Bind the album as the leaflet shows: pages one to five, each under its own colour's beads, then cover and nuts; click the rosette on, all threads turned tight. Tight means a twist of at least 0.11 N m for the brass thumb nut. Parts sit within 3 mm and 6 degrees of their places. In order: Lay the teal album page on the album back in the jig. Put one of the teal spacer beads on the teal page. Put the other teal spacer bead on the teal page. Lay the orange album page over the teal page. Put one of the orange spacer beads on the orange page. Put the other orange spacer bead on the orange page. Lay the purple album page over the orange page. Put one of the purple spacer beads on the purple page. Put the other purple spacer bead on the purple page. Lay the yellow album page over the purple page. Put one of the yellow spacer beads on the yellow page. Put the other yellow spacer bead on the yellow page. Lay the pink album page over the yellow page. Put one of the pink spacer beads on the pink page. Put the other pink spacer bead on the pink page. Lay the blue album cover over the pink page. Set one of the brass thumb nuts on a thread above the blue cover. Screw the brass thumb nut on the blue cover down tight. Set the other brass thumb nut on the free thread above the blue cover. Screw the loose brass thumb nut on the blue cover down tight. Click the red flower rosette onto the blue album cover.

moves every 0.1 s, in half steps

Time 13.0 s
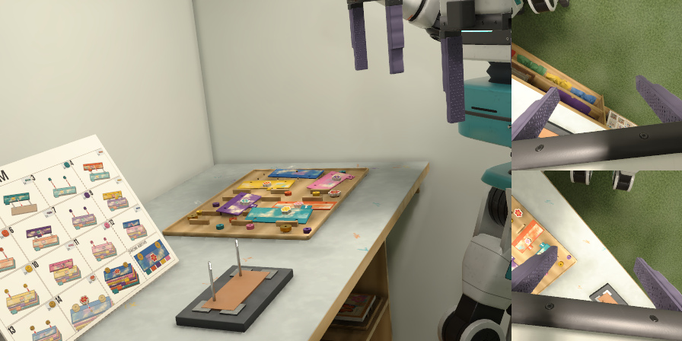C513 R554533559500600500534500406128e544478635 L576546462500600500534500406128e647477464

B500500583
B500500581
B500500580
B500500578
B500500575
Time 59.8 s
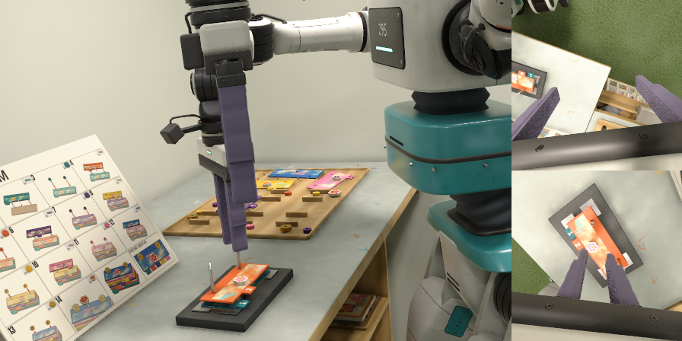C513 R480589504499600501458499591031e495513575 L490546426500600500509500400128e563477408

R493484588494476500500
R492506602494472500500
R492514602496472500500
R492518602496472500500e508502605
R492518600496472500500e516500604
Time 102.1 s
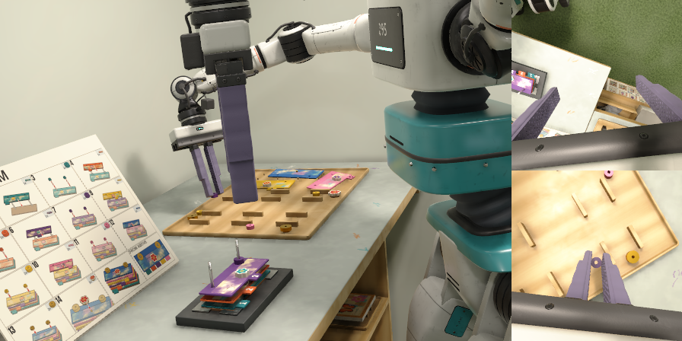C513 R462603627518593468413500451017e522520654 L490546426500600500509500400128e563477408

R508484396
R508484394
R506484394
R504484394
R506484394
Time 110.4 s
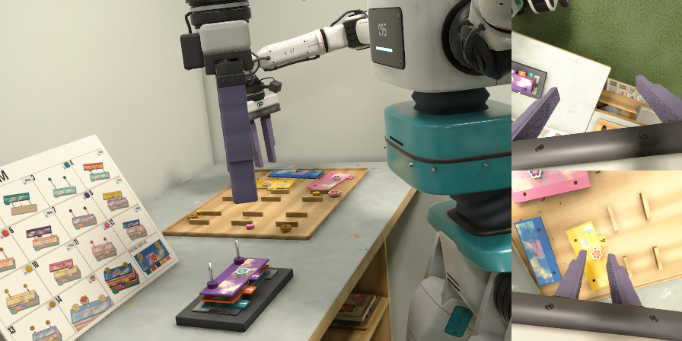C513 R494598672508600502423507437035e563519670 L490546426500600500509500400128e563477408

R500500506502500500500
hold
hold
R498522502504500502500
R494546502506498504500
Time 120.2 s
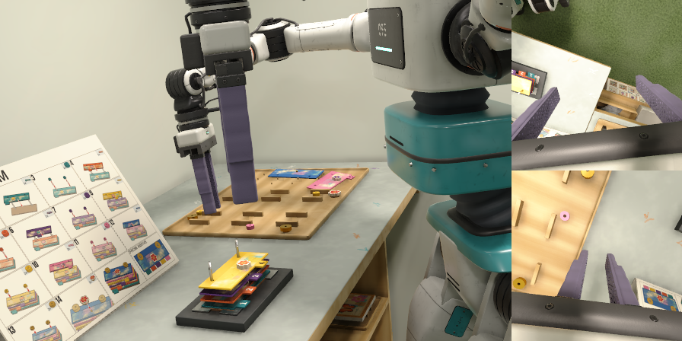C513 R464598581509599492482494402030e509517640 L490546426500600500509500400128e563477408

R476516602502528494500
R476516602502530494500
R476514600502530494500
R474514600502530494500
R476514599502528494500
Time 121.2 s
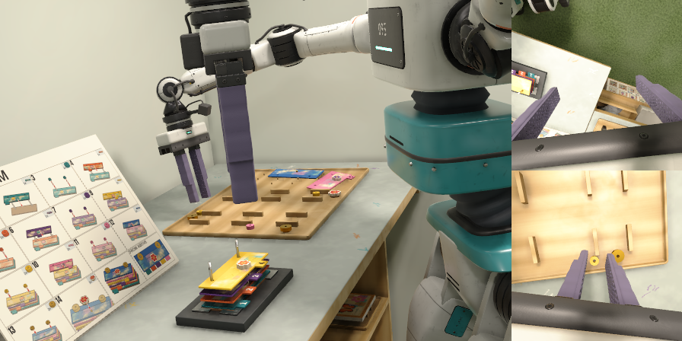C513 R453605628515598488438500421030e515522647 L490546426500600500509500400128e563477408

hold
R500500500500500500500
hold
hold
R500520500
R500540500
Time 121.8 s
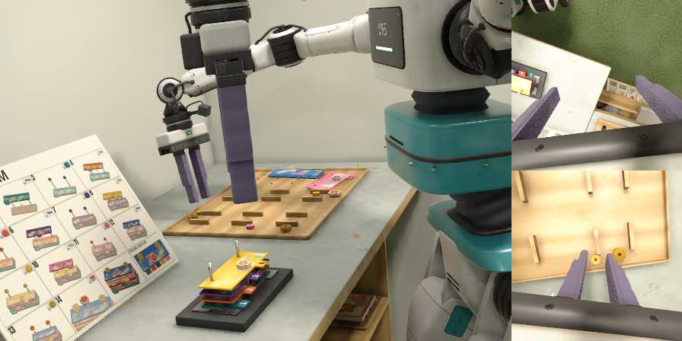C513 R453606628515598488438500422030e515522647 L490546426500600500509500400128e563477408

R500544500
R500532498
R500516498
R500504500
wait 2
R500500500500500500482
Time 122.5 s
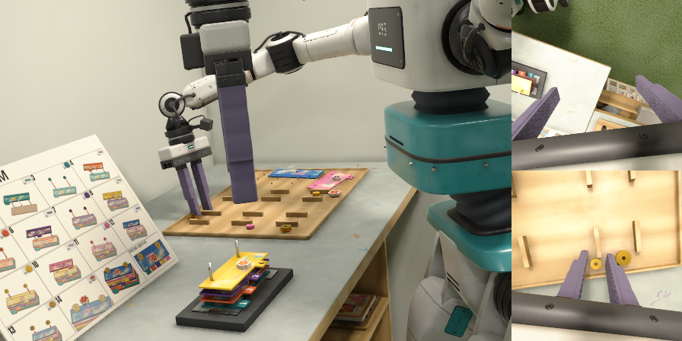C513 R453613628515598488438500422030e514525646 L490546426500600500509500400128e563477408

hold
hold
hold
hold
hold
R500486496
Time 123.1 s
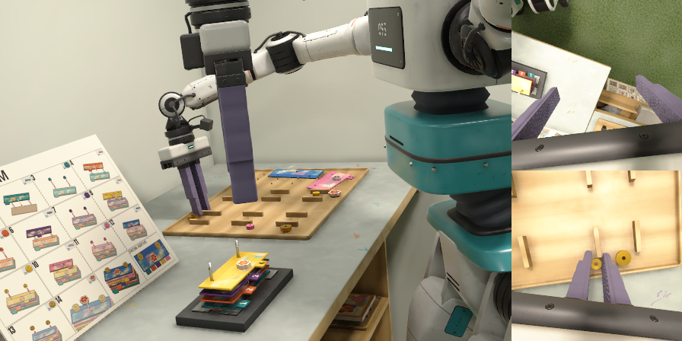C513 R453613628515598488438500422017e514525646 L490546426500600500509500400128e563477408

R503462488e505476508
R509450465e509466511
R519454429e504478506
R525466408e498484500
R526474400
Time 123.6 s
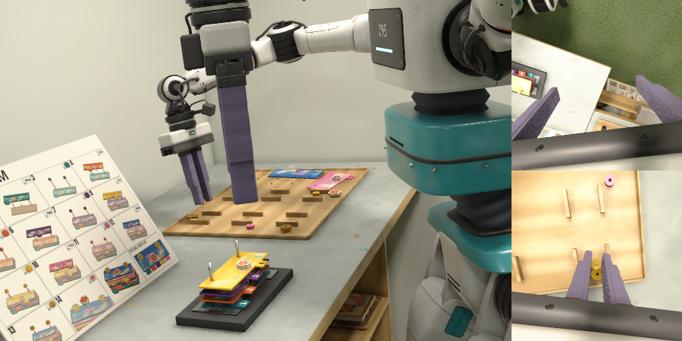C513 R457602611515598489438500422017e515519647 L490546426500600500509500400128e563477408

R526478396
R526480396
R526480396
R526480398
R526480398
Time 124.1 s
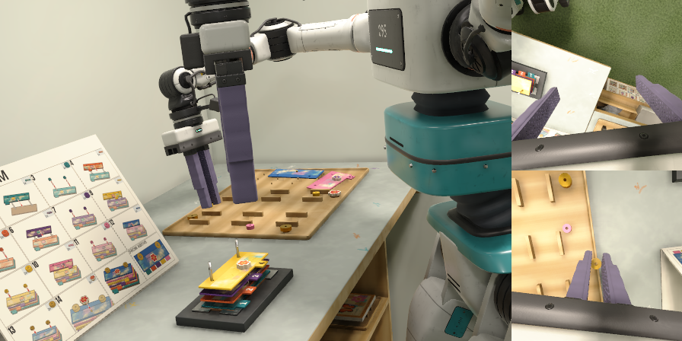C513 R465597583515598489438500422017e510517642 L490546426500600500509500400128e563477408

R526480398e469486458
R524480396e466484449
R526480396
R526480398
R526480398
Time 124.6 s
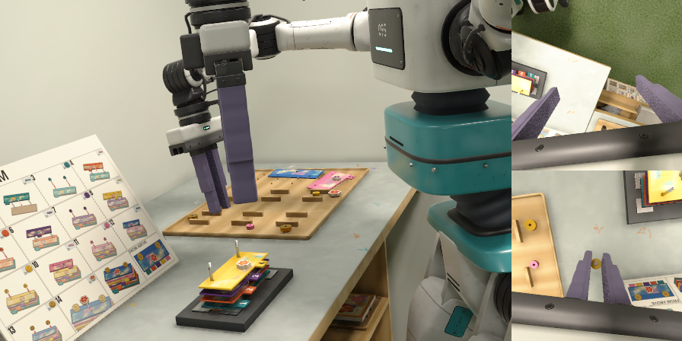C513 R472591554515598489438500422017e501514627 L490546426500600500509500400128e563477408

R526480396
R524480398
R524482398
R526484398e482488420
R525492404e486490419
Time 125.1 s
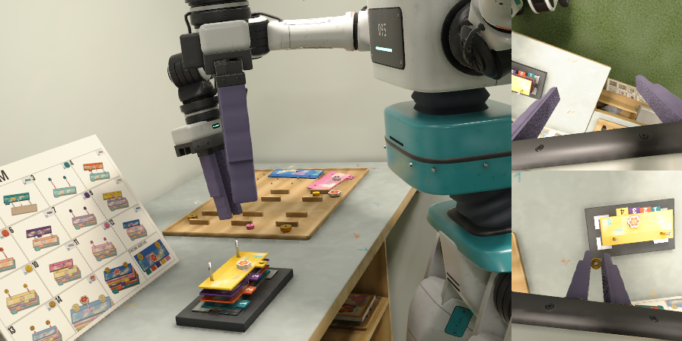C513 R479586526515598489438501422017e494512606 L490546426500600500509500400128e563477408

R520504417
R514518443
R506526472
R500522494
R500510500
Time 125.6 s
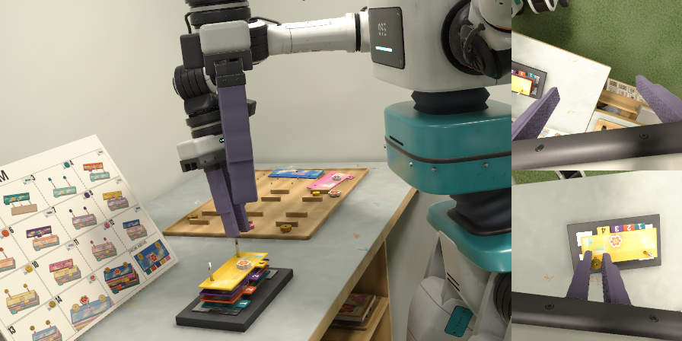C513 R481591515515598488438500422017e493514595 L490546426500600500509500400128e563477408

hold
hold
hold
R498506502
R498510502
R500514500
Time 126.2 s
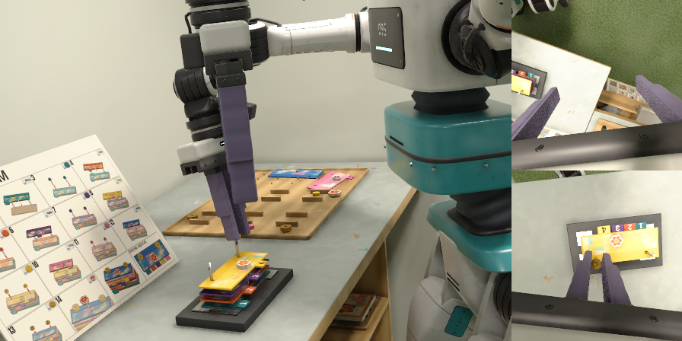C513 R481592516515598488438500422017e493515595 L490546426500600500509500400128e563477408

R500516500
R500524500
R500530500
R500532500
R500528500
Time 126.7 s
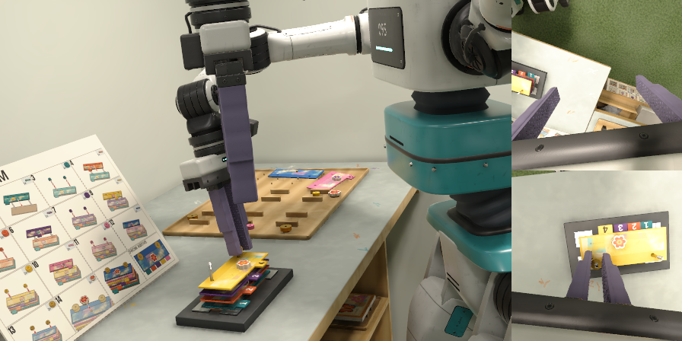C513 R481600516515598488438500422017e493519594 L490546426500600500509500400128e563477408

R500514500
hold
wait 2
R500500500500500500513
hold
hold
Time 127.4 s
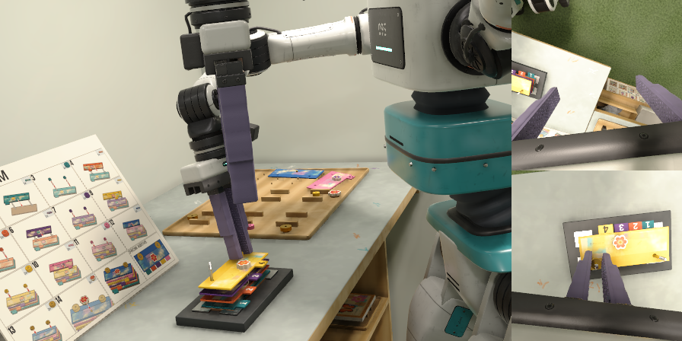C513 R481601516515598488438500422022e493520594 L490546426500600500509500400128e563477408

hold
R500496500
R500470500
R502444504500502500500
R510440531500510500500
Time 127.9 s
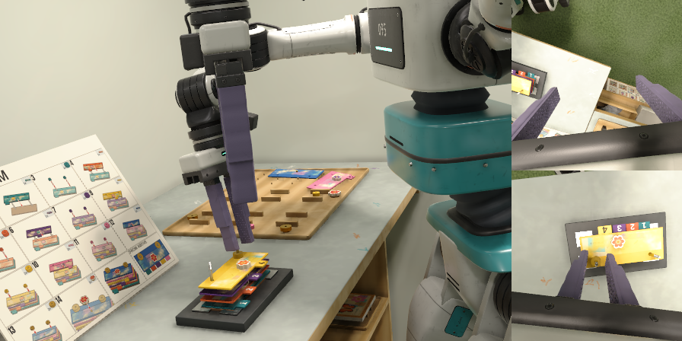C513 R482594516515598488437500422030e493516595 L490546426500600500509500400128e563477408

R521454564502518500500
R528480586502524500500
R533502599502526500500e524482602
R534514603502528500500
R534514601502528500500
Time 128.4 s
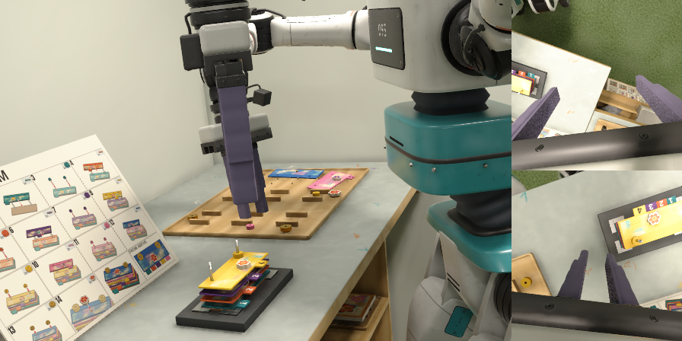C513 R489590539510598486422500438030e498510621 L490546426500600500509500400128e563477408

R534514601502528500500
R534516603502526500500
R534516603502526498500
R534516603502528498500
R532516603502528500500
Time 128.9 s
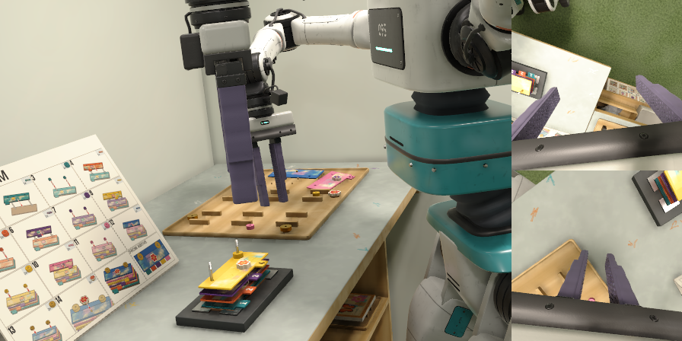C513 R499594567506599484408499461030e516513648 L490546426500600500509500400128e563477408

R532516601502526500500e598508580
R534516601502526498500e605508568
R534514601502528498500e618516563
R532514603500528500500e630520552
R534516603500528500500
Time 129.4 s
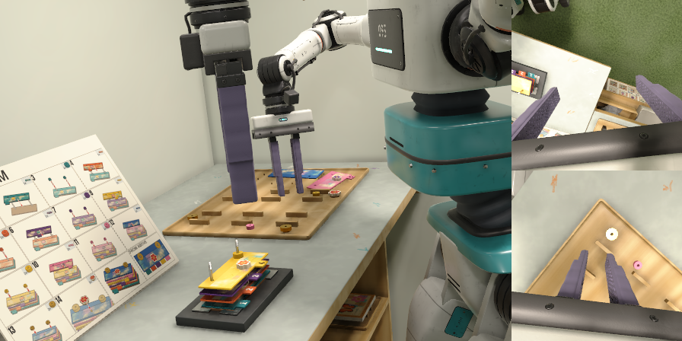C513 R508598595502599483401499486030e549517667 L490546426500600500509500400128e563477408

R534516603500526500500
R532516603500526498500
R532516603500528498500
R532516603500528500500
R533514597500526500500e602508482
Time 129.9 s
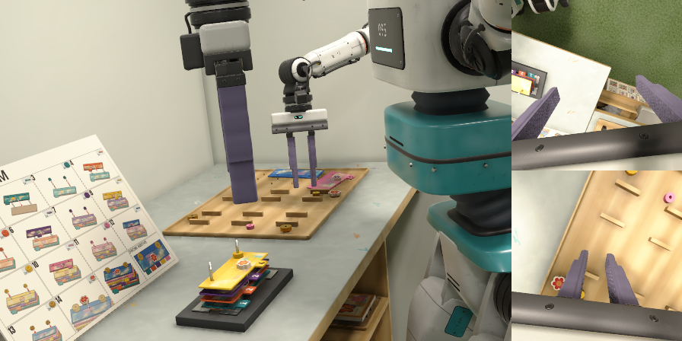C513 R517602624497598482401499512030e585520669 L490546426500600500509500400128e563477408

R529512588500524500500e578514478
R523510570500518498500
R516508549500514498500
R508504527
hold
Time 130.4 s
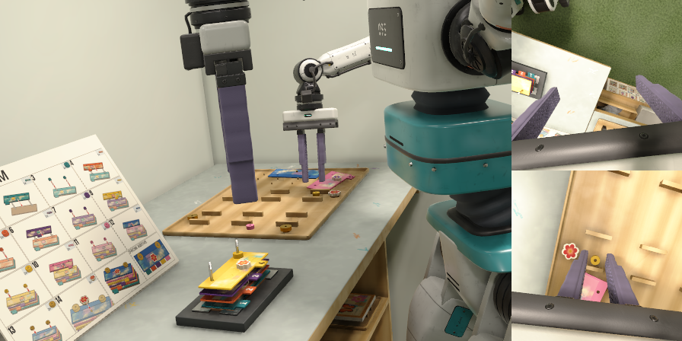C513 R523605640495598481404500528030e598522665 L490546426500600500509500400128e563477408

hold
hold
R500522500
R500540500
R500540500
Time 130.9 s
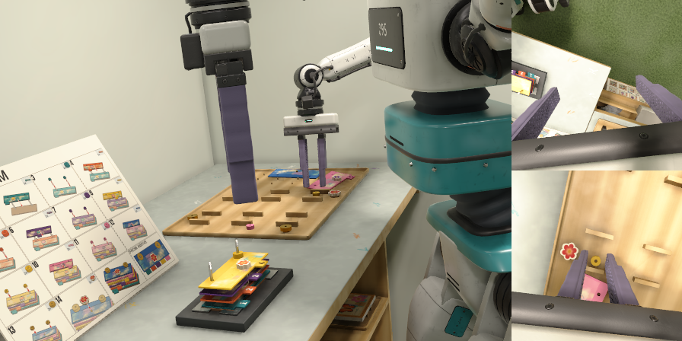C513 R523609640495598482404500527030e597521666 L490546426500600500509500400128e563477408

R500532500
R500518500
hold
hold
R500500500500500500483
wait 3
